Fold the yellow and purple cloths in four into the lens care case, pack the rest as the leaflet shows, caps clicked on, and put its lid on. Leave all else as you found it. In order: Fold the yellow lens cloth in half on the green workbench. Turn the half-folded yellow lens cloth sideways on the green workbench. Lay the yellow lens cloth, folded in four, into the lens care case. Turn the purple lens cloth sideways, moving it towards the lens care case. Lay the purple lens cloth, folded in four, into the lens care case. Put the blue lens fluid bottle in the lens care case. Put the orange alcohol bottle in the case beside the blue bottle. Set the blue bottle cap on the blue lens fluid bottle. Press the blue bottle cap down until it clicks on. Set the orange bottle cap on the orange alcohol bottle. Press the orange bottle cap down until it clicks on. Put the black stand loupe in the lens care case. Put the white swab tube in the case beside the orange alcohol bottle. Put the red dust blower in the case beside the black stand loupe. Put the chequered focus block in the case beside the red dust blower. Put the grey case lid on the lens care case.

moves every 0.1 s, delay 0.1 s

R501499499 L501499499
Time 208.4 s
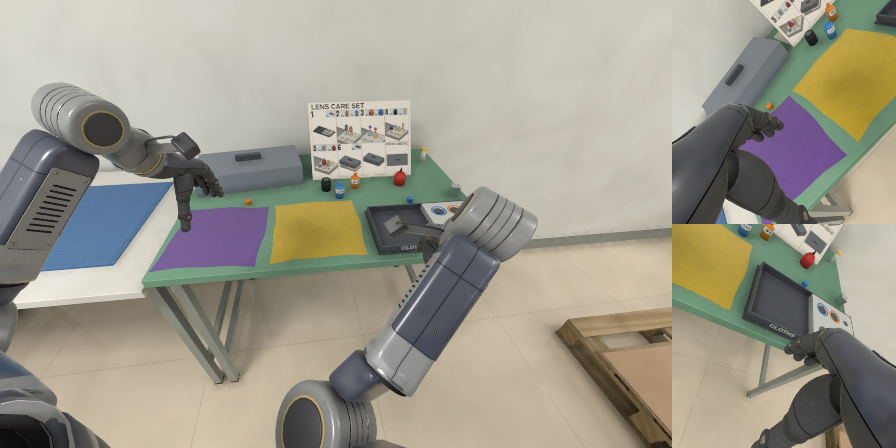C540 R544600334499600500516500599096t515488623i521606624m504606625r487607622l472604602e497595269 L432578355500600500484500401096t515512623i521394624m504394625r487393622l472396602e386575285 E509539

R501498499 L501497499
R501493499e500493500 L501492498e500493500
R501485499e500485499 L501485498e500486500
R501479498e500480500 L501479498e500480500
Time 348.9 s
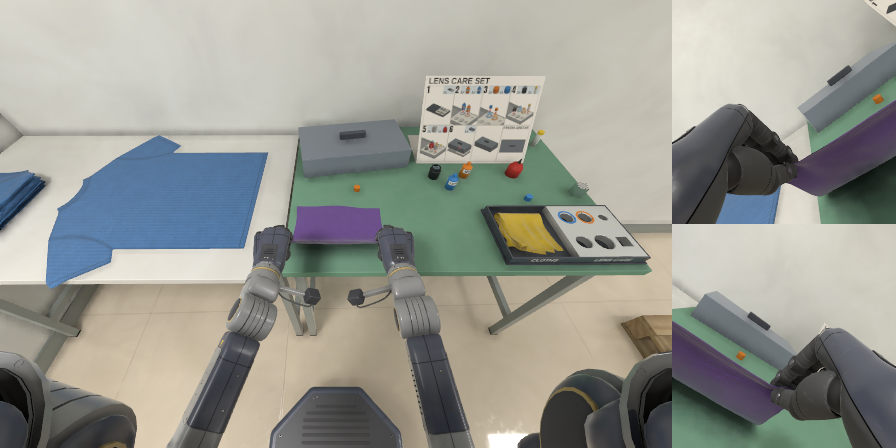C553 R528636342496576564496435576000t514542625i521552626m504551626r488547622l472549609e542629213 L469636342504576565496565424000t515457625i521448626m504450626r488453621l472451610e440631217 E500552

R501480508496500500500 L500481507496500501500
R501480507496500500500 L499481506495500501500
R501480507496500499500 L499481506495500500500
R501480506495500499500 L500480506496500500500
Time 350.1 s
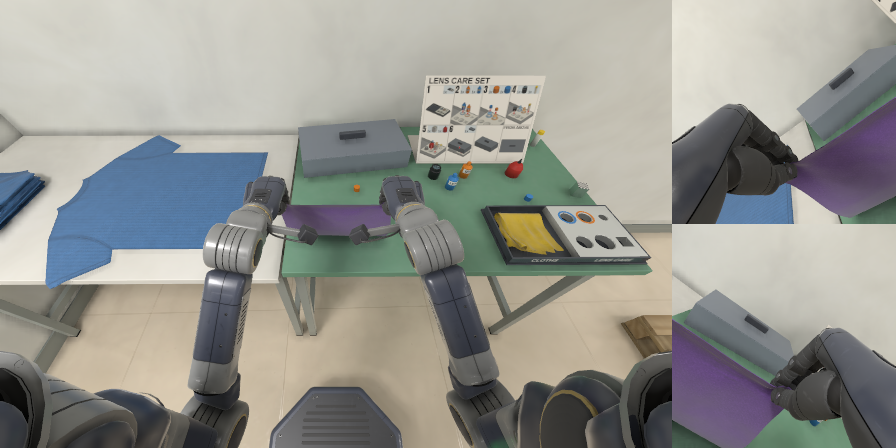C553 R528610350497587550495450587000t514542625i521552626m504551626r488547622l472549609e560633253 L469611350503587550495550414000t515457625i521447626m504450626r488453621l472451610e449634249 E500552

R500479503498500500500 L499479504
R500479503498500499500 L498479503498500500500
R501479503498500499500 L498480502497500500500
R501479503497500500500 L499480502497499501500
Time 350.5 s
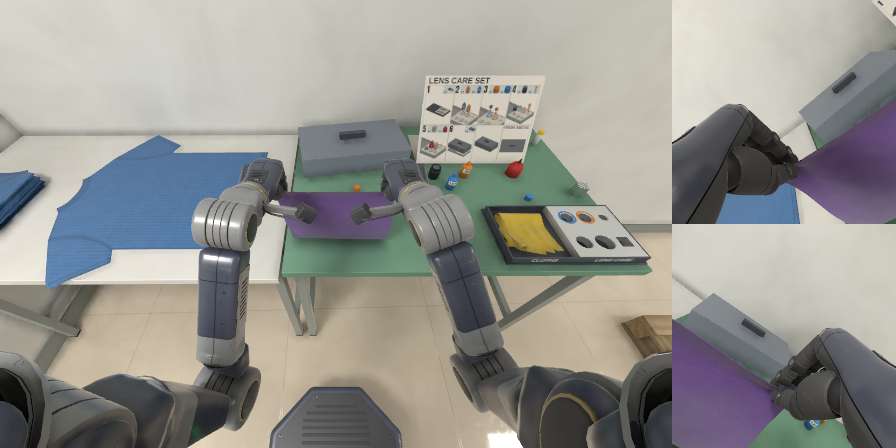C553 R527602351497588547495453588000t514542625i521552626m504551626r488547622l472549609e564629267 L469602351503588547495547412000t515457625i521447626m504450626r488453621l472451610e453632261 E500552

R501480503 L499480502498499501500
R501481502498501500500 L499481502498500500500
R500484501498501500500 L499484502498500500500
R500487501 L499487501
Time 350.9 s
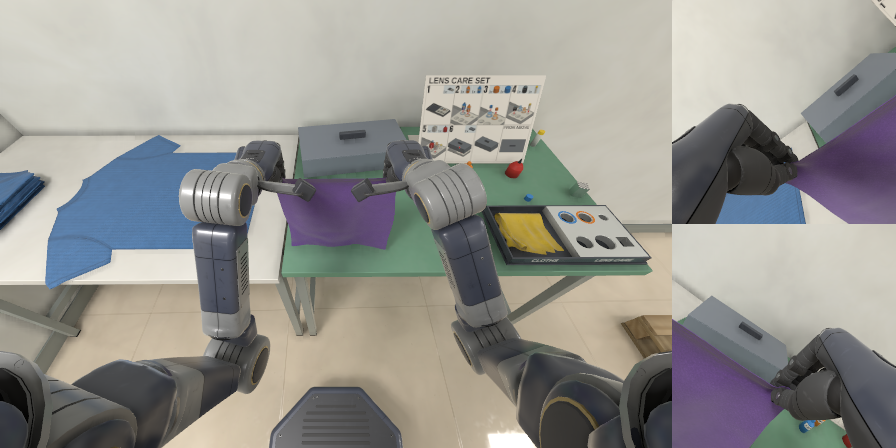C553 R528592352497590543495457590000t515542625i521552626m504551626r488547622l472549609e565621281 L469592353503590543495543410000t515457625i521447626m504450626r488453621l472451610e456626275 E500552

R501491500499500500500 L499491500
hold
hold
hold
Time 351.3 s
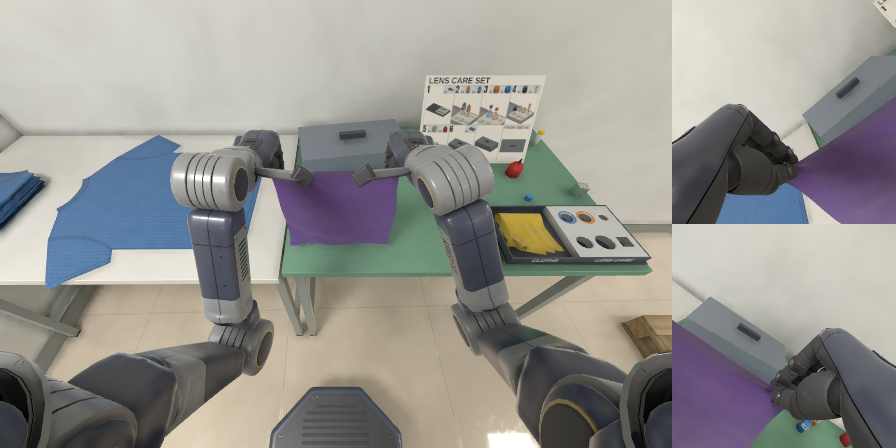C553 R528589353497591542495458591000t515542625i521552626m504551626r488547622l472549609e565619284 L469589353503591542495542410000t515457625i521447626m504450626r488453621l472451610e457624277 E500552

hold
R500500500 B500498501
B500494504
B500487508
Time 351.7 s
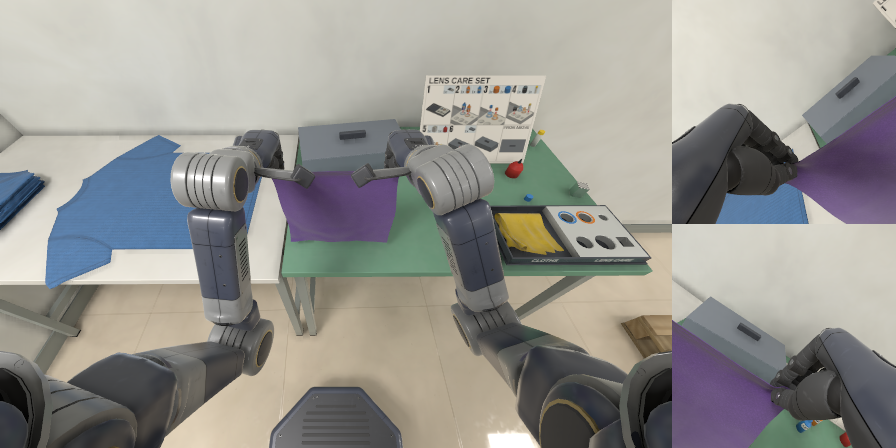C553 R528589353497591542495458591000t515542625i521552626m504551626r488547622l472549609e565619284 L469589353503591542495542410000t515457625i521447626m504450626r488453621l472451610e457624277 E500552

B499480512
B499473516
B499466520
B500460524
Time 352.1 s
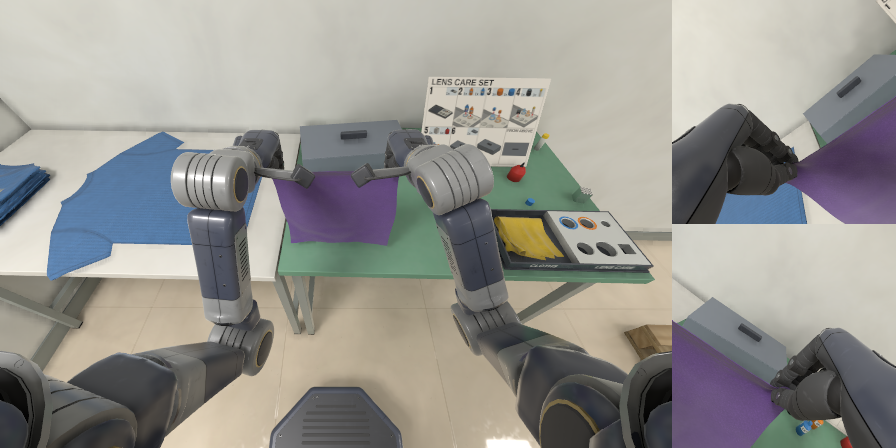C553 R528589353498591542495458591000t514542625i521552626m504551626r488547622l472549609e566619284 L469590353503591542495542410000t515457625i521447626m504450626r488453621l472451610e458624277 E500552

B500455528
L500500500 B499451531
B499446534
B500442536
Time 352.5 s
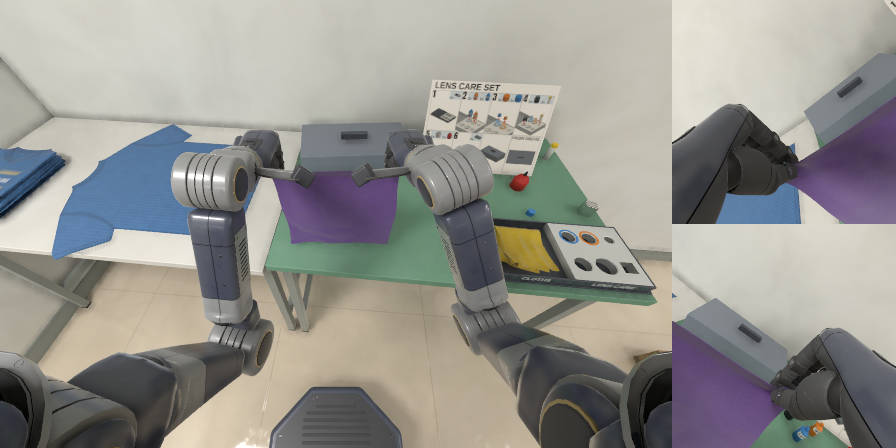C553 R528589353497591542495458591000t514542625i521552626m504551626r488547622l472549609e568619284 L469590353503591542495542410000t515457625i521447626m504450626r488453621l472451610e460624276 E500552

B500438538
B500436539
B500434540
B500433541
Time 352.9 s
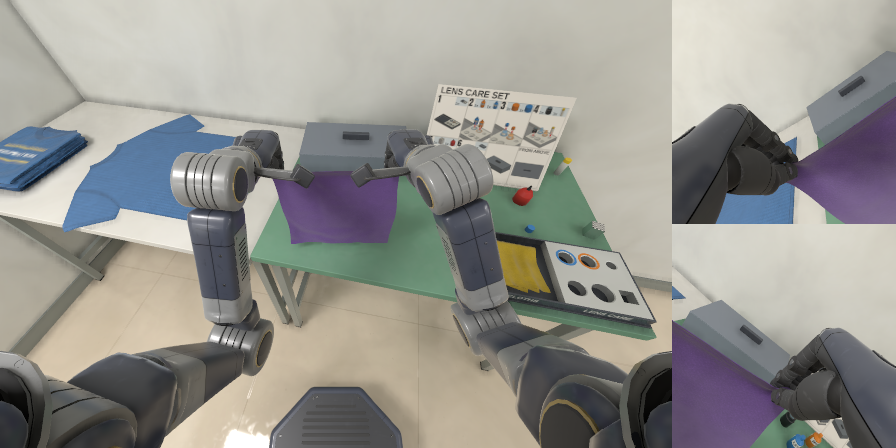C553 R527589353497591542495458591000t514542625i521552626m504551626r488547622l472549609e565619284 L469589353503591542495542410000t515457625i521447626m504450626r488453621l472451610e457624277 E500552

B500433542
B500433542
B500434540
B500436539
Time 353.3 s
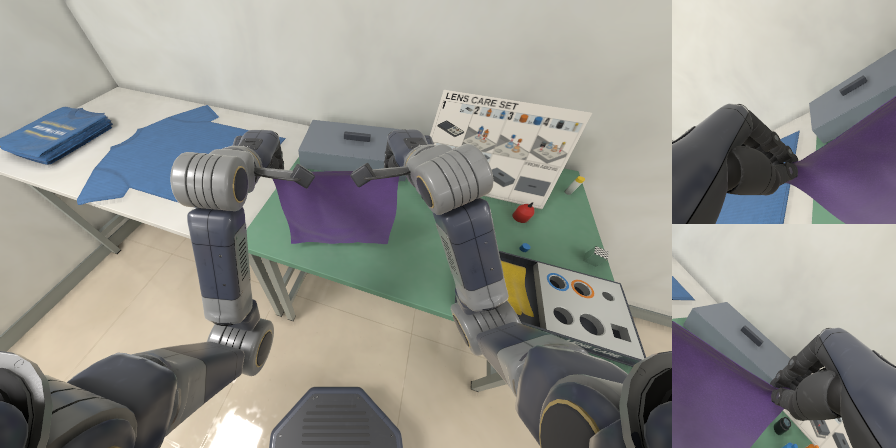C553 R527589353497591542495458591000t514542624i521552626m504551626r488547622l472549609e565619284 L469589353503591542495542410000t516457625i521447626m504451626r488453621l472451610e457624277 E500552

B500439538
B500443536
B500447533
L497500499 B499451530
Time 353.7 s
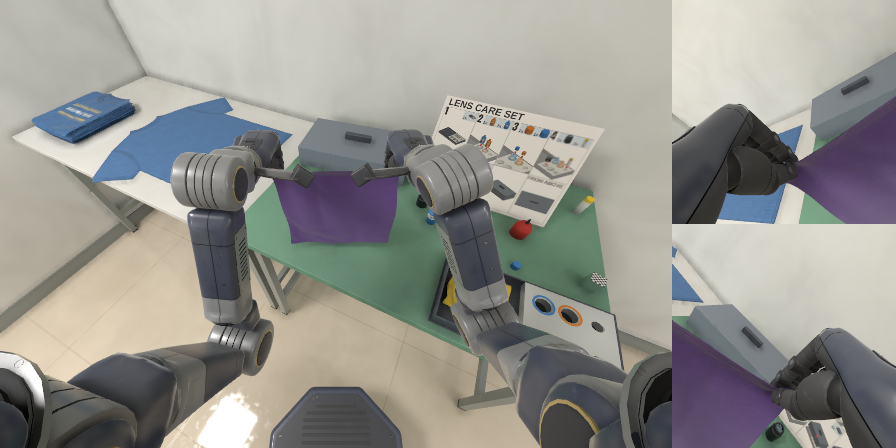C553 R527589353497591542496458591000t514542624i521552626m504551626r488547622l472549609e567619285 L469589353502591542495542410000t516457625i521447626m504451626r488453621l472451610e459624277 E500552

B499456527
B499462523
B499468520
B499474516
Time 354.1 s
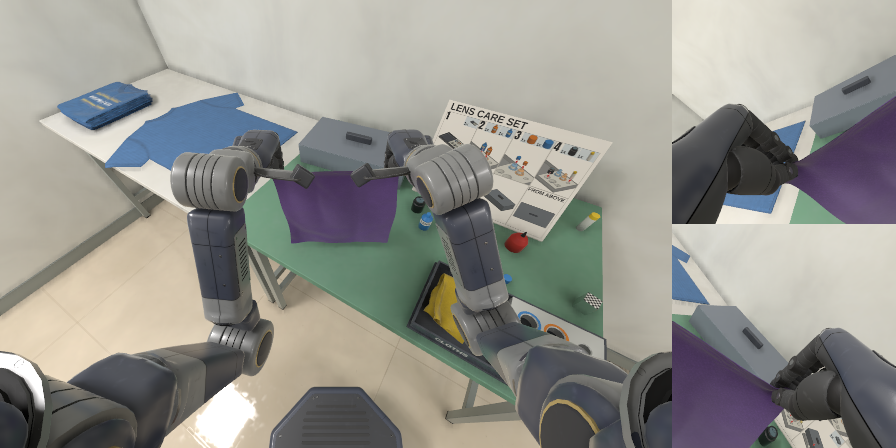C553 R527589353497591542496458591000t514542624i521551626m504551626r488547622l472549609e564619284 L468589353502591542495542410000t516457625i521447626m504451626r488453621l472451610e456624277 E500552

B500481512
B500488507
hold
hold
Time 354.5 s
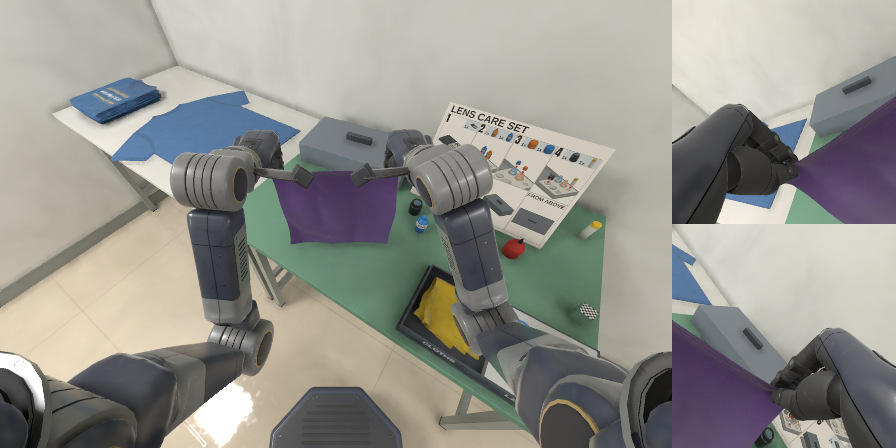C553 R527589353497591542496458591000t514542624i521551626m504551626r488547622l472549609e564619284 L468589353502591542495542410000t516457625i521447626m504451626r488453621l472451610e456624277 E500552

hold
hold
hold
hold
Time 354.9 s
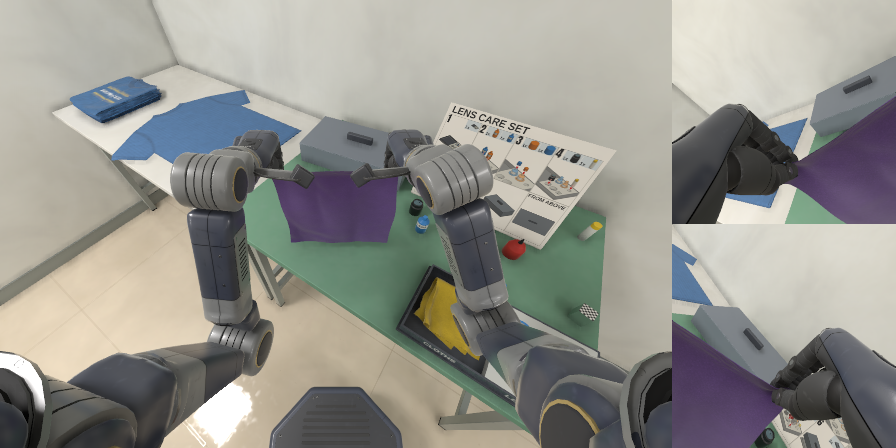C553 R528589353497591542495458591000t514542624i521551626m504551626r488547622l472549609e566619284 L469589353503591542495542410000t516457625i521447626m504451626r488453621l472451610e458624277 E500552

R501499499
hold
R499500499
hold
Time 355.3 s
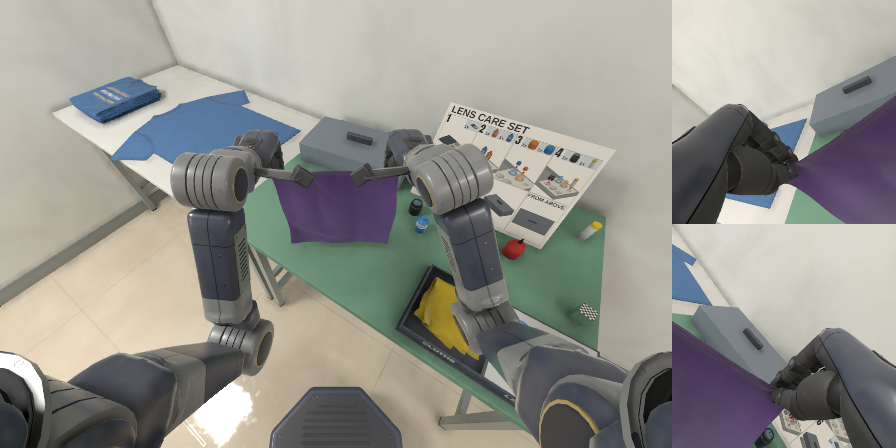C553 R527589353497591542495458591000t514542624i521551626m504551626r488547622l472549609e565619284 L469589353503591542495542410000t516457625i521447626m504451626r488453621l472451610e457624277 E500552

hold
L500499499
hold
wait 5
R501499501500498500500 L500499496500499500500
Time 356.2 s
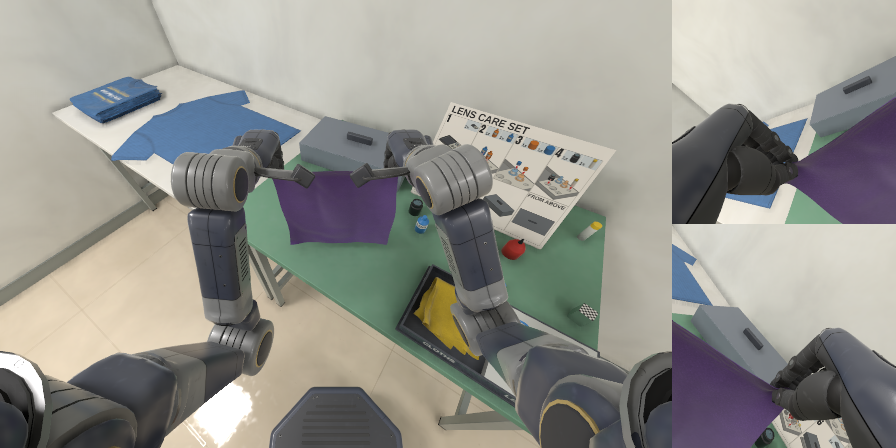C553 R527589353497591542496458591000t514542624i521551626m504551626r488547622l472549609e565619284 L469589353503591542495542410000t516457625i521447626m504451626r488453621l472451610e457624277 E500552

R501498504499496500500 L500499494499497500500
R501498507499494500500 L501498492499495500500
R502497509499493500500 L502497490499493500500
R502497510499492500500 L503497488498492500500
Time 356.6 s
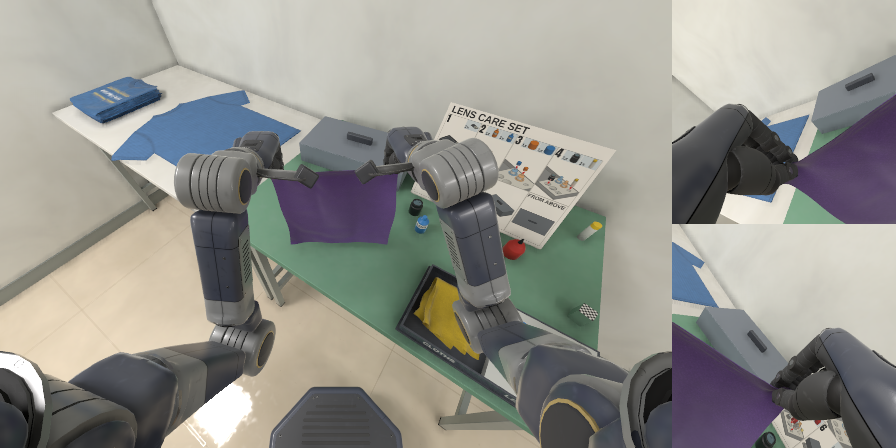C553 R527589355495591540490459591000t513542624i521551626m504552626r488547622l472549609e566618285 L469589351501591542499542409000t516457625i521447626m504451626r488453621l472451610e458624277 E500552

R502497510499491499500 L504497488498492500500
R502497510499490499500 L505497488498492500500
R502496510499490500500 L505497488498492500500
R502497510499491500500 L506498489498492500500
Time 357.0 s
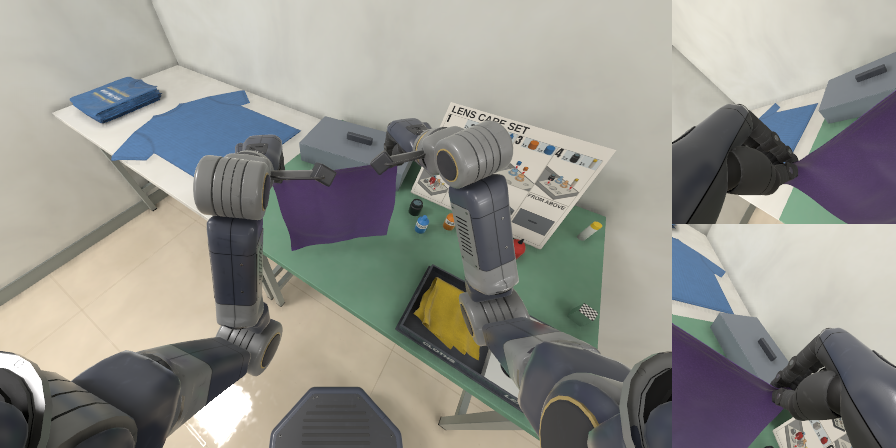C553 R528588359491592538478461590000t513542624i521551626m504552626r488547622l472549609e568616287 L471588346496592539510539409000t516457625i521447626m504451626r488453621l472451610e461623278 E500552

R501498510499491500500 L507498490499491500500
R502498510499491500500 L508498490499492500500
R502498509500490500500 L509499489498492500500
R502498509500490499500 L509499489499492500500e514496498
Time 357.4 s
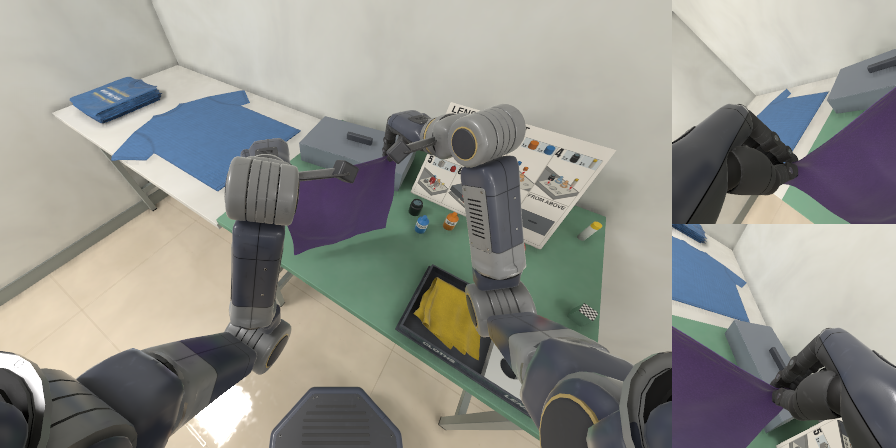C553 R528588364485593533464463586000t513542624i521551626m504552626r488547622l472549609e571613289 L474587341491593536523537410000t516457625i521447626m504451626r488453621l472451610e466621279 E500552

R502498509500491499500 L510498489499492500500e518497494
R501498509500491500500 L511499489499493500500e519496493
R501498508499491500500 L511499489499493500500e519497493
R501499508499491499500 L511499489499492500500e520496492
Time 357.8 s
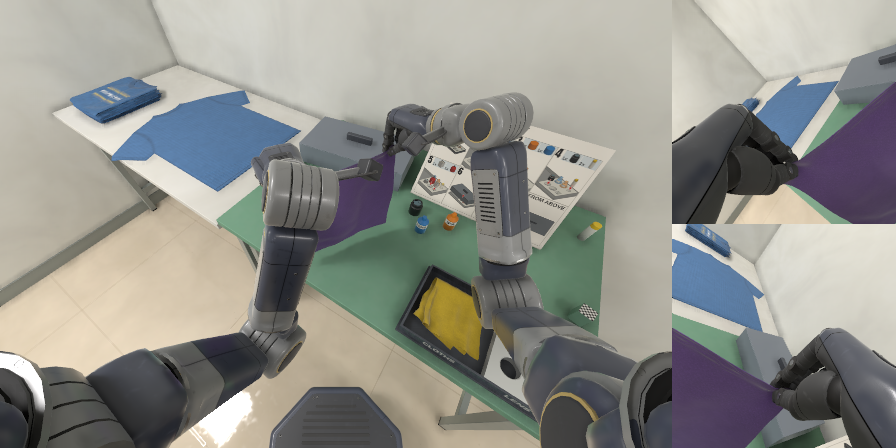C553 R528587368481593530452465580000t513542624i521551626m504552626r488547622l472549609e573610292 L479587337487593533534536413000t516457625i521447626m504451626r488453621l472451610e474620276 E500552

R501499507500490499500 L512499490499492500500e520495491
R500499506500490500500 L512500489499492499500e519495490
R500499506499491499500 L513500489499492499500e518495490
R499499506499491499500 L513500489498492499500e518494489
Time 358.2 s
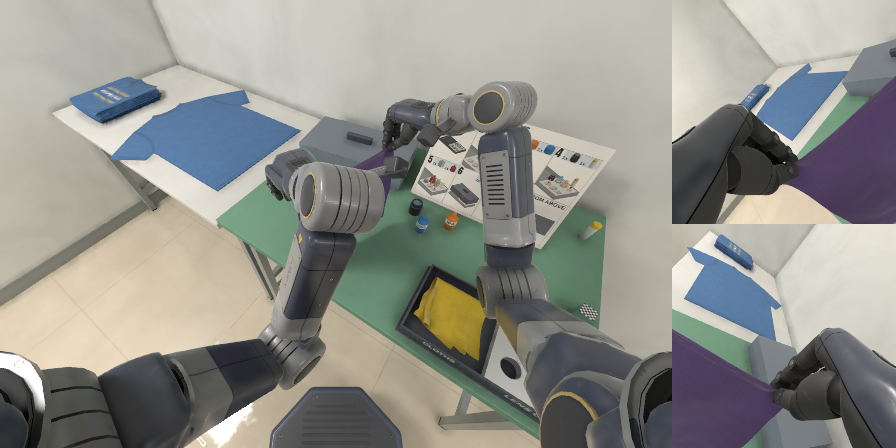C553 R529587371478594526440466573000t513542624i521551626m504552626r488547622l472549609e574606294 L485587332484594530545534417000t517457625i521447626m504451626r488453621l472451610e483617271 E500552

R499499505499491499500 L513501489498493499500e517494489
R499500505500491499500 L513501490499493500500e516495488
R498501504500492499500 L512501491499493500500e516494487
R498500503500494499500 L510501492499495499500e513495489
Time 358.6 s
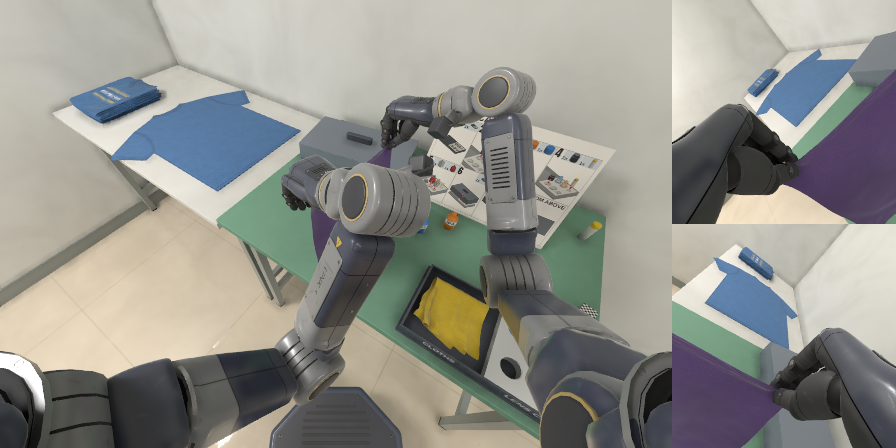C553 R528588374477595521430468564000t513542624i521551626m504552626r488547622l472549609e574602297 L491588328482595526554532422000t517457625i521447626m504452625r488453621l472451610e490615266 E500552

R499499502500495500500 L507501494499497499500e509496492
L502500496500498500500e505498496
L499500498
hold
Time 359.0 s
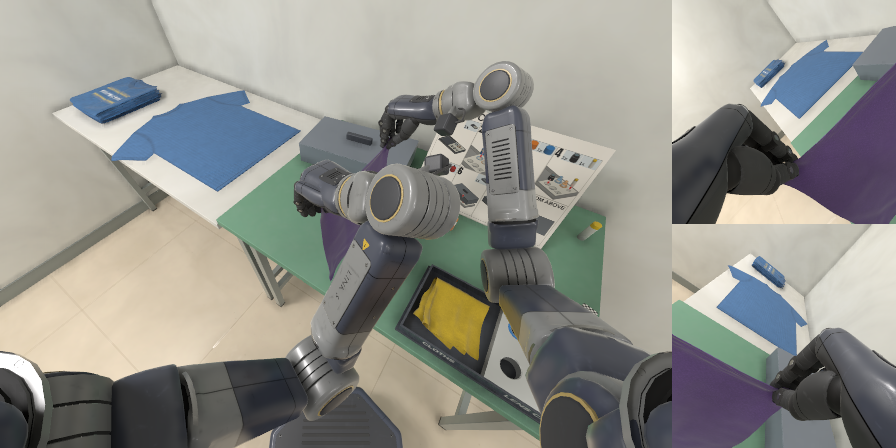C553 R528588374475595520427469560000t513542624i521550626m504552626r488547622l472549609e574601298 L494588326481595525558531425000t517457625i521447626m504452625r488453621l472451610e493614263 E500552

R499499500
hold
R498501500 L497500500
R496503502500500499500 L495502501e500501497
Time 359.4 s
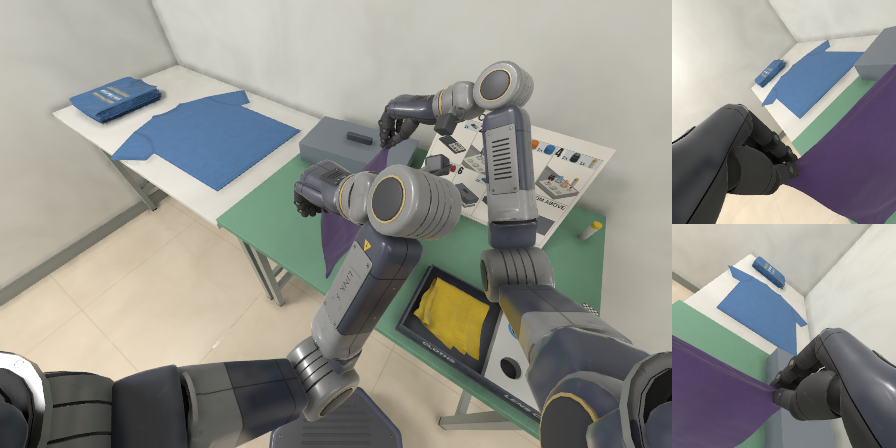C553 R528588374475595520427468560000t513542624i521550626m504552626r488547622l472549609e574601298 L494588326481595525558531425000t517457625i521447626m504452625r488453621l472451610e493614263 E500552

R494505503 L493505502e500502494
R492506504 L491507503e498504494
R490508505 L489509504e497504493
R489509506 L488510505499500500500e498504491
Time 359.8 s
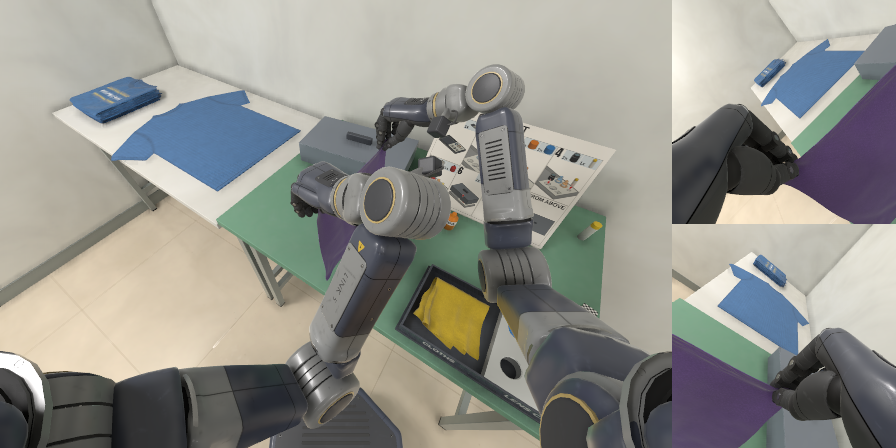C553 R526590376476595519426469560000t513542624i521550626m504552626r488547622l472549609e573602298 L492590328481595525558531425000t517457625i521447626m504452625r488453621l472451610e492615261 E500552

R490510507 L488510505e499503491
R490511507 L489510505e500504490
R490510506500500499500 L489511505500501499500e498504493
R490510506 L488511506e495505497
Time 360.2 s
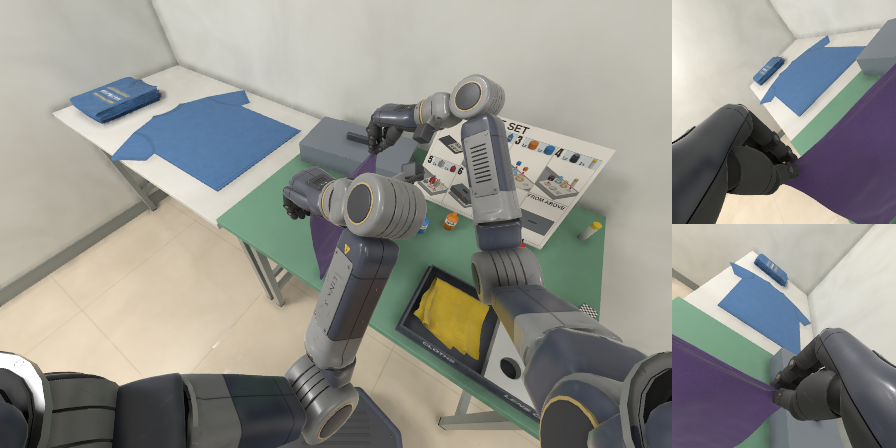C553 R522595379476595519426469560000t513542624i521550626m504552626r488547622l472549609e571603298 L488595330481595524558531425000t517457625i521447626m504452625r488453621l472451610e492617256 E500552

R489510507 L488510506e493505500
R489510507500500499500 L488510505499500499500
R490510506 L488510505
R490510506500500499500 L488511506
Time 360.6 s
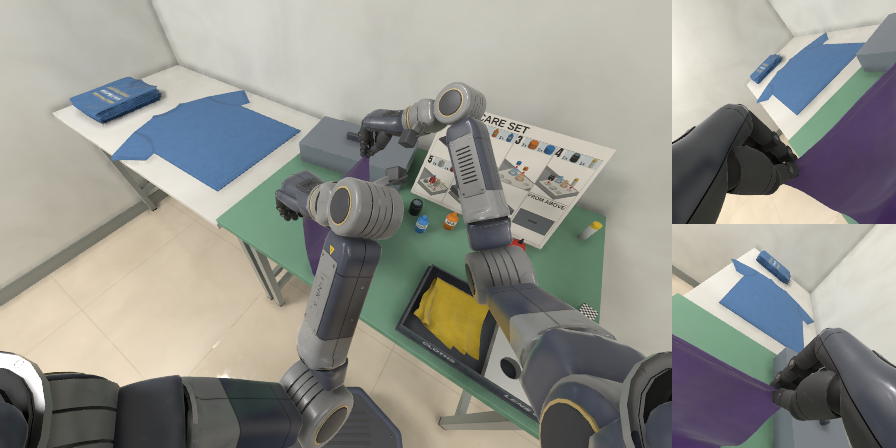C553 R517600382477596518426471560000t513542624i521550626m504552626r488547622l472549609e568603299 L483600334482596523558529424000t517457625i521447626m504452625r488453621l472451610e489619256 E500552

R490510506 L488511506499500500500
R490509507500500499500 L489511505499500499500
R490510507 L489511505
R490510507500501499500 L488510506
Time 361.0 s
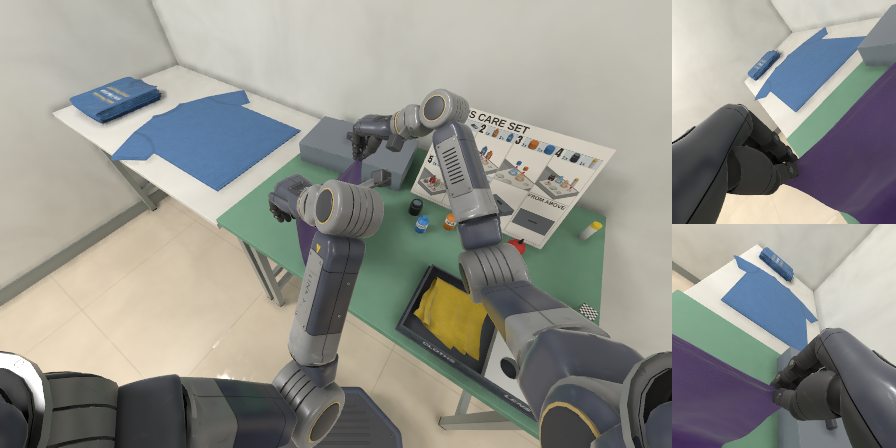C553 R513605384478596517425472560000t513542624i521550626m504552626r488547622l472549609e566603300 L480605336483596522559528424000t517457625i521447626m504452625r488453621l472451610e487621256 E500552

R490510506 L488510506499500499500
R491510506500500499500 L489511505
R491510506 L489511505
R490510507500500499500 L488511505
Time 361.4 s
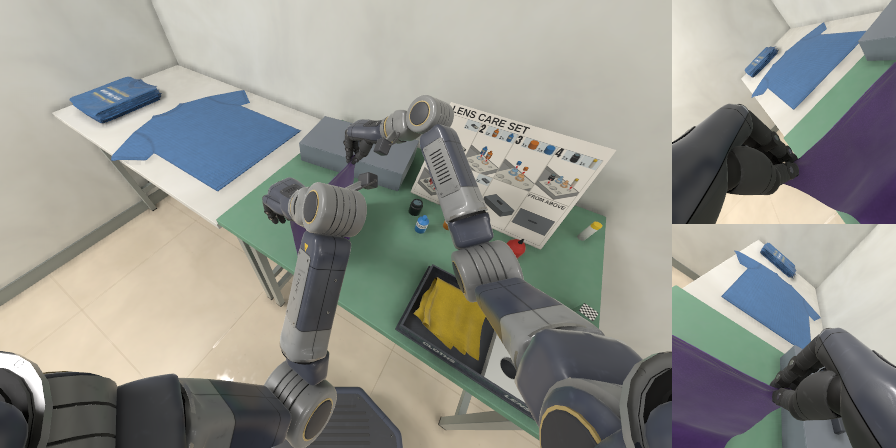C553 R509610388479597516425474561000t513542624i521551626m504552626r488547622l472549609e562602301 L475610340484596521559526424000t517457625i521447626m504452625r488453621l472451610e483623255 E500552

R490510506 L488511505499500499500
R490510506 L488511506
R491510507500500499500 L489511506499500499500
R491510507 L489510505
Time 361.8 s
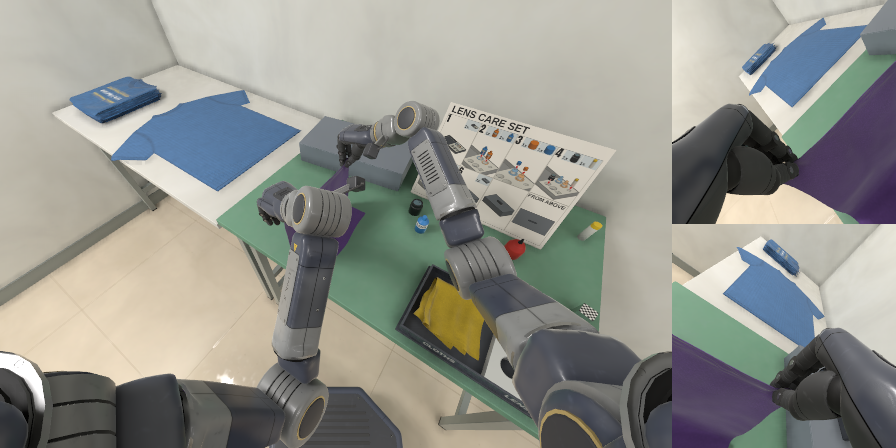C553 R505615391480597515425475561000t513542624i521551626m504552626r488547622l472549609e559601302 L471615343484597520559525423000t517457625i521447626m504452625r488453621l472451610e480625256 E500552

R491510506500500499500 L489510505
R491510506 L488511505499500499500
R490509506500500499500 L488511505
R491509507 L489511505
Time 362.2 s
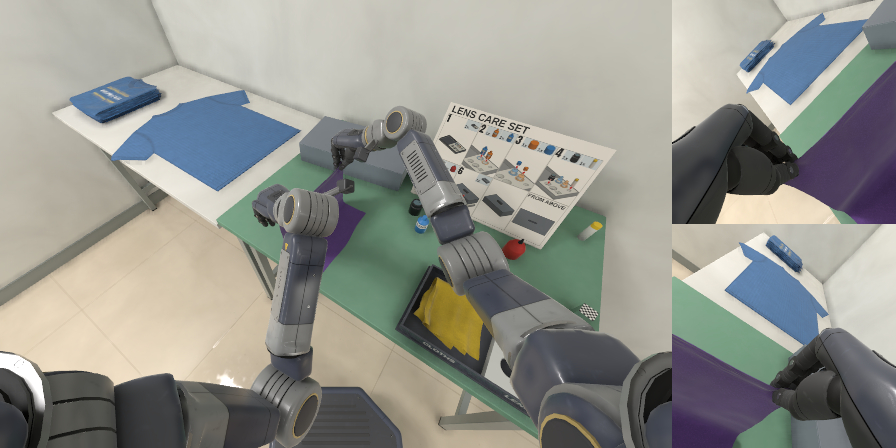C553 R501620393481597515425476561000t513542624i521551626m504552626r488547622l472549609e557600303 L467619345485597518560523423000t517457625i521447626m504452625r488453621l472451610e478626256 E500552

R491510507500501499500 L489511506
R491510507 L489511505499500499500
R491510506501500499500 L489510505
R491510506500500499500 L489510505
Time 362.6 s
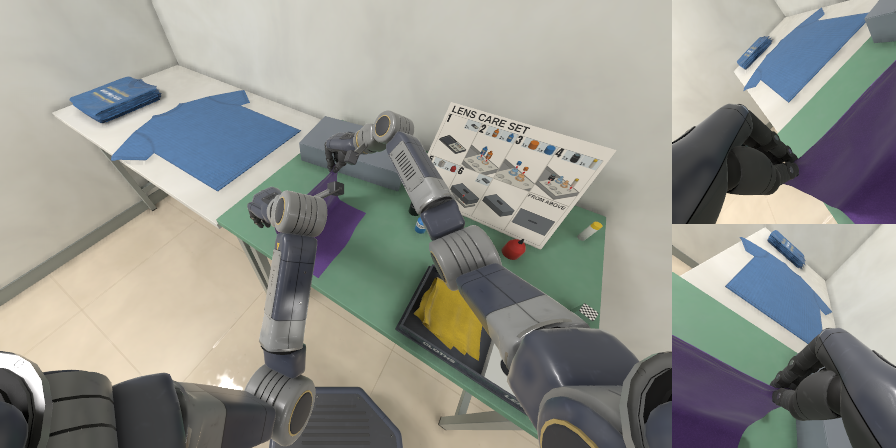C553 R496625397483597514425478562000t513542624i521551626m504552626r488547622l472549609e552597305 L463625348486598517560522423000t517457625i521447626m504452625r488453621l472451610e475627256 E500552

R491509506500500499500 L489510505499500499500
R492508506 L489510504
R493507505500500499500 L491508504
R495505503 L493506503
